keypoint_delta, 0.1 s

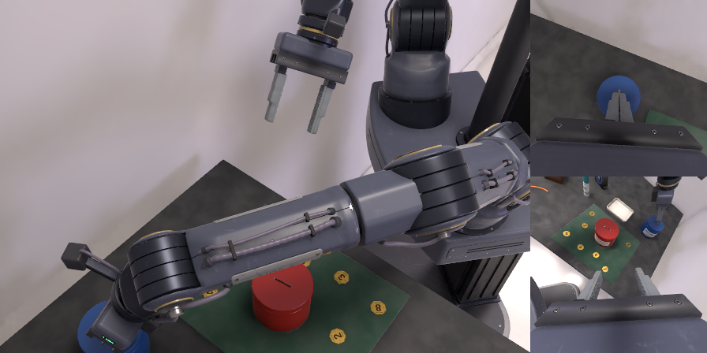R 43 599 641, -28 76 -58, -94 -35 0, 60. L -210 715 364, -47 86 18, 37 1 93, 1. Camera 819, 0 75 66, 100 0 0

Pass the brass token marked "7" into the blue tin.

R500500500 L499505502498501495502501504
